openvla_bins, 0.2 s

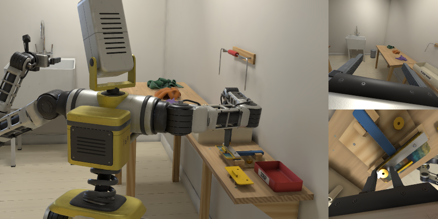R 273 139 1861, -3 96 26, -31 24 -92, 35. L -499 -216 1808, 17 -18 97, 98 14 -15, 110. Base. Camera 1495, 4 -96 -26

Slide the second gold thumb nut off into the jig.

128 128 128 125 215 152 82 128 128 128 128 128 128 255 128 128 128
